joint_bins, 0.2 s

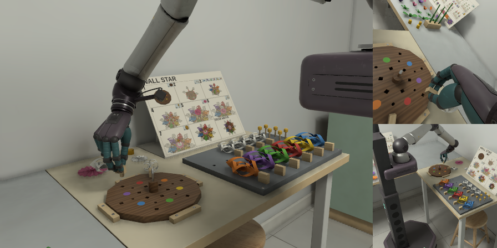R joints -20 79 -10 55 -130 -68 49, 570 251 59, -1 -1 -100, -49 87 0, 7, tips 15 36 124, 24 58 125, 7 58 126, -10 42 56, -22 42 51. Torso joints 836. Base. Camera -92 581 339, 74 -62 -24, -65 -76 -3

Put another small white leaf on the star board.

128 131 128 125 129 129 127 0 128 128 128 128 128 128 128 128 128 128 128 128 128 128 128 128 128 128 128
